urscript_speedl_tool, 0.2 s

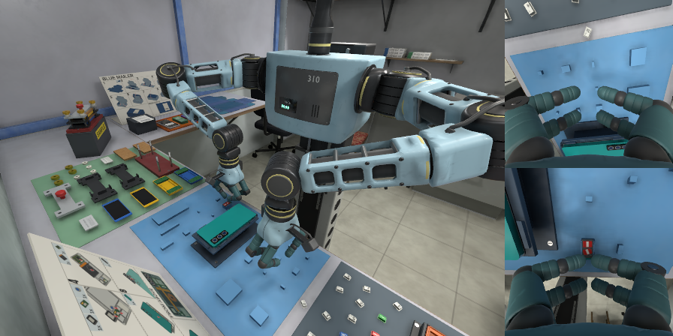R -68 484 607, 0 100 1, -77 0 64, 5, tips 19 -11 109, 19 10 109, -19 10 109, -19 -10 109. L 56 439 341, 1 100 1, -79 1 -61, 19, tips 19 18 110, 19 -18 109, -19 -18 109, -19 18 109. Base. Camera 506, 0 52 86, 100 0 0

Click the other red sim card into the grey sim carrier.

speedl(in_tool([0.000, -0.003, -0.006, 0.00, 0.00, 0.00]), a=5) # right
rq_move(244) # right
set_thumb([0.000, 0.000, 0.000]) # right
set_index([0.000, 0.000, 0.000]) # right
set_middle([0.000, 0.000, 0.000]) # right
set_ring([0.000, 0.000, 0.000]) # right
speedl(in_tool([0.000, 0.000, 0.000, 0.00, 0.00, 0.00]), a=5) # left
rq_move(212) # left
set_thumb([0.000, 0.000, 0.000]) # left
set_index([0.000, 0.000, 0.000]) # left
set_middle([0.000, 0.000, 0.000]) # left
set_ring([0.000, 0.000, 0.000]) # left
set_base([0.000, 0.000, 0.00])
